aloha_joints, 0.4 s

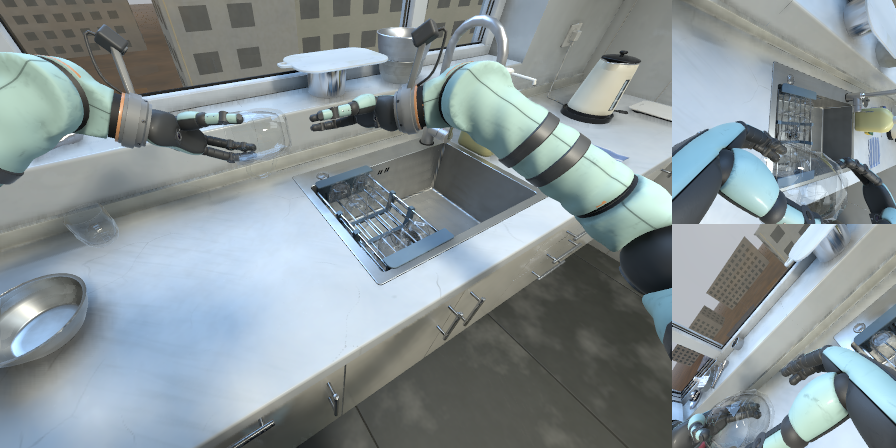R joints 84 47 -43 88 116 -52 104, 597 25 306, -25 97 -7, 87 19 -46, 76, tips 13 -5 105, 18 84 105, 3 84 106. L joints 71 71 -32 101 128 -68 139, 574 140 290, 8 -100 -3, -53 -7 85, 67, tips 13 -1 105, 17 -81 106, 4 -81 106. Torso joints 174. Base. Head 0 32. Camera 197 1 473, 72 0 -70, 0 -100 0
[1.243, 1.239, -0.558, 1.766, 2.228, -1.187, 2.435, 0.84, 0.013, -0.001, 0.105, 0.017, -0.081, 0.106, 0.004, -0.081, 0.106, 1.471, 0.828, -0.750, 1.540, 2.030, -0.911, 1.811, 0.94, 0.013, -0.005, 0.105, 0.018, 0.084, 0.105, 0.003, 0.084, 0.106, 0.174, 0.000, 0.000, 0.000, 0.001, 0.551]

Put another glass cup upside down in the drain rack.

[1.250, 1.247, -0.567, 1.792, 2.208, -1.154, 2.500, 0.64, 0.015, -0.033, 0.104, 0.015, -0.058, 0.107, 0.005, -0.067, 0.106, 1.471, 0.828, -0.750, 1.540, 2.029, -0.911, 1.812, 0.93, 0.013, -0.005, 0.105, 0.018, 0.083, 0.105, 0.003, 0.084, 0.106, 0.174, 0.000, 0.000, 0.000, 0.003, 0.552]
